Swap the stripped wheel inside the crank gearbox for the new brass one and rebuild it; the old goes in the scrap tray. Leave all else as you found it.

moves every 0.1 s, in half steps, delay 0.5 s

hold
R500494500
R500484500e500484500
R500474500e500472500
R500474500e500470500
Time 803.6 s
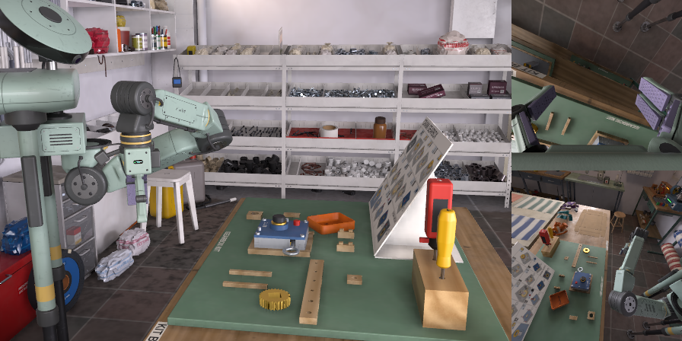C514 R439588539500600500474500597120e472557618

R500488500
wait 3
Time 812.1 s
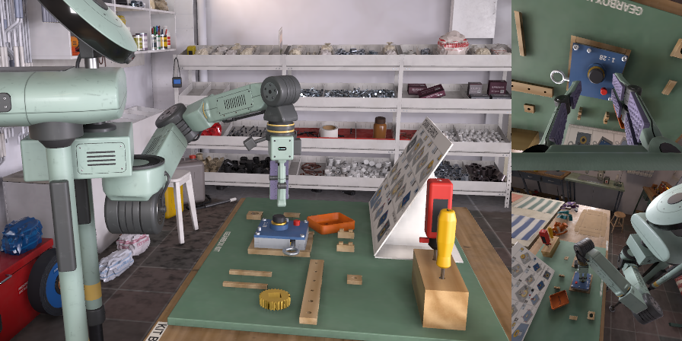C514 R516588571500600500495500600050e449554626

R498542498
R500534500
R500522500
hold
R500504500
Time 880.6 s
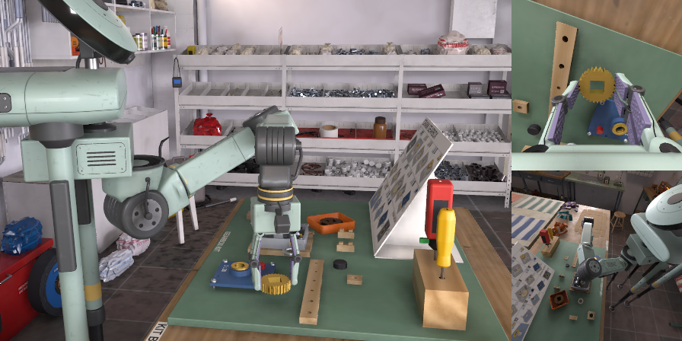C514 R510604494500600501401500488056e508551584

R507490614500444502500
R507490620502440500500
R507492618502442500500
R507494618502442500500
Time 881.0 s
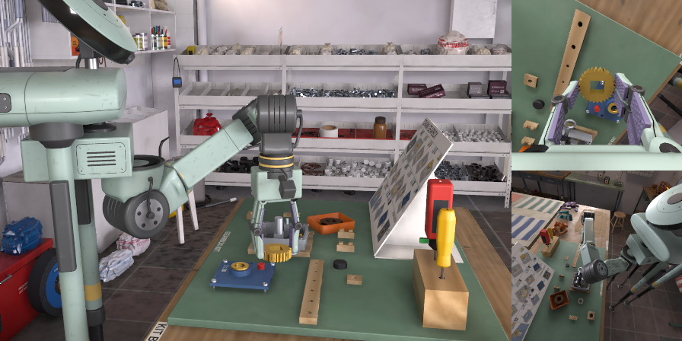C514 R511591503500600500404500472056e502546589

R509496620502442500500
R509496618502442500500e409518546
R507498612502444500500
R506500604502448500500
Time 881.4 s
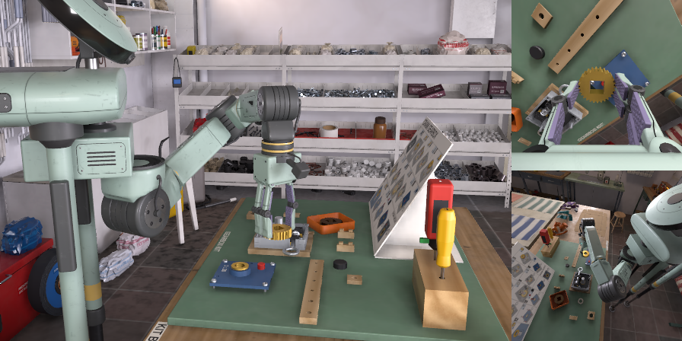C514 R512589526500600500422500437056e485547608

R506500596502452500500
R506508570500464500500
R505520552500474500500
R503524526502488500500
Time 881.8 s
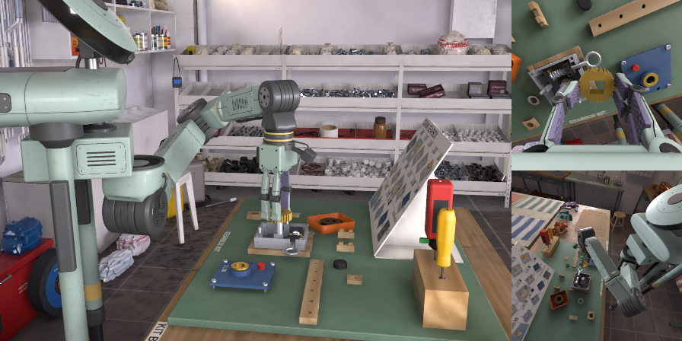C514 R514588551500600500454500411056e465551620

R500522510502496500500
hold
R500502500
hold
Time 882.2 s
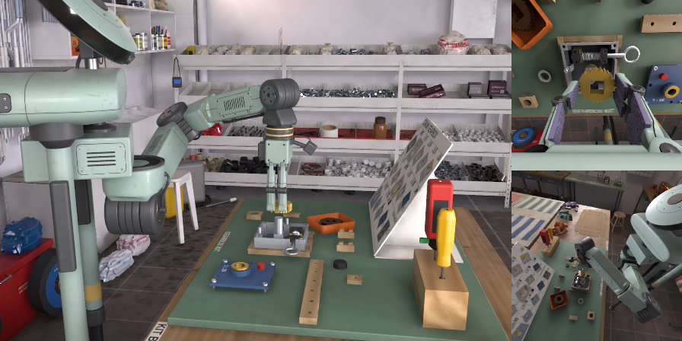C514 R515589567500600500481500402056e450554625

hold
R498500500
R496502500498500500500
R496504500
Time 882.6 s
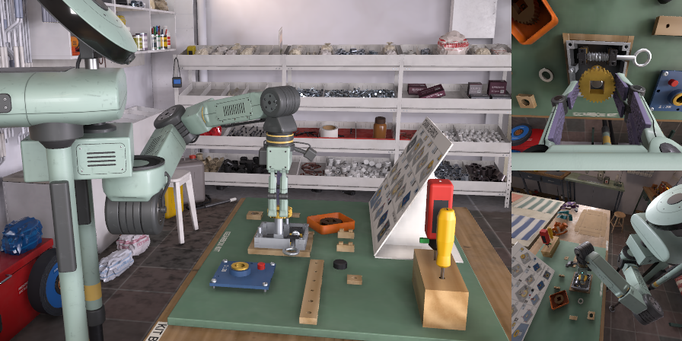C514 R515594570500600500487500401056e448555626

R498506500
R498510500
R500510500
R500510500
R500510498
R500510498
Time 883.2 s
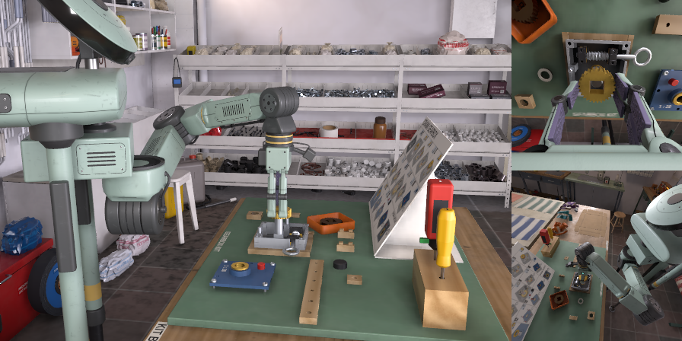C514 R515594571500600500487500401056e447556627

R500510500
R500510500
R500510500
R500508500
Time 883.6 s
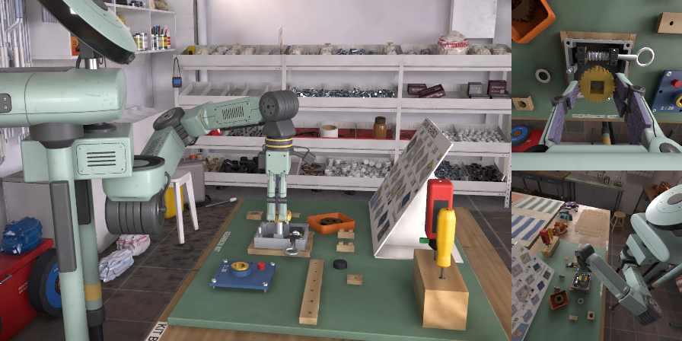C514 R514596571500600500486500401056e447557627

R500510500
R500510500
R500510500
R500508500
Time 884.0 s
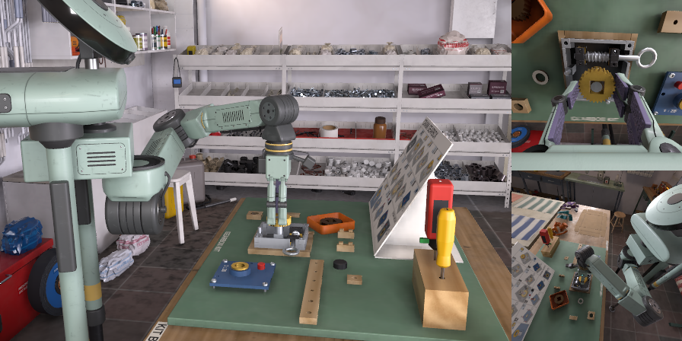C514 R514599570500600500486500401056e447558627

R498510500
R498510500
R500510500
R500510500
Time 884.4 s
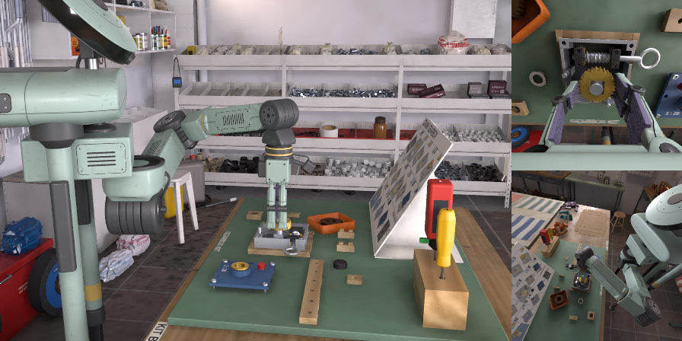C514 R514601570500600500486500401056e447559628

R500510500
R500508500
R500508500
R500510500
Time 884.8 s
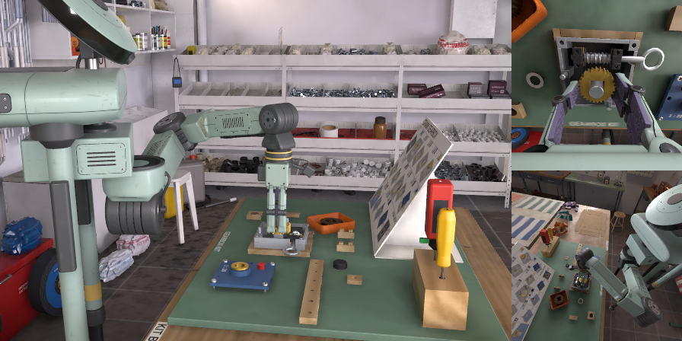C514 R514604570500600500487500401056e447561628

R500510500
R500510500
R500510500
R500508500
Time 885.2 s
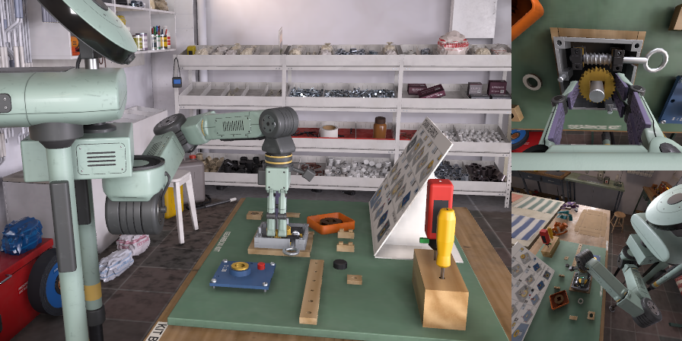C514 R514606570500600500487500401056e447562628

hold
R500498500
hold
hold
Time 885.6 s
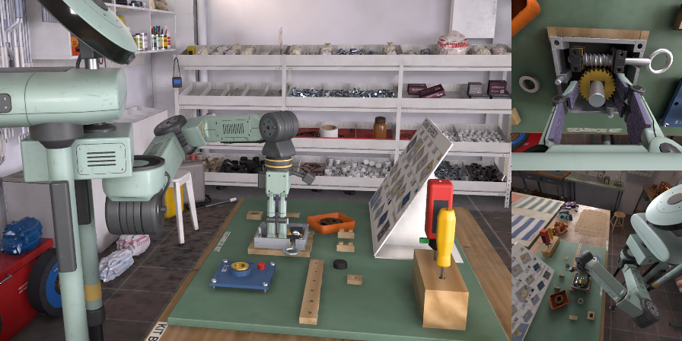C514 R514608570500600500487500401056e447563629

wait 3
R500500500500500500510
R500500500500500500507
hold
hold
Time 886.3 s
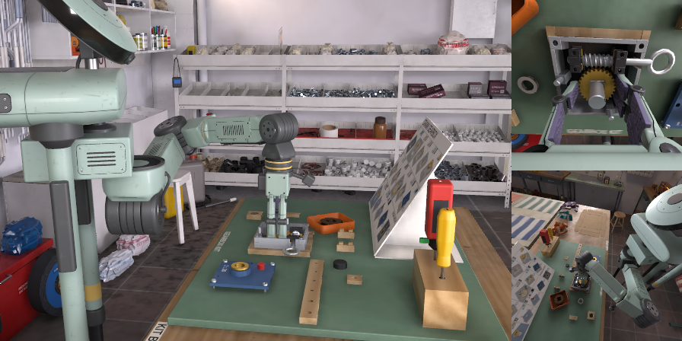C514 R514609570500600500487500401056e447563629

R500490500
R500468500
R500444500
R500426500
R500426510
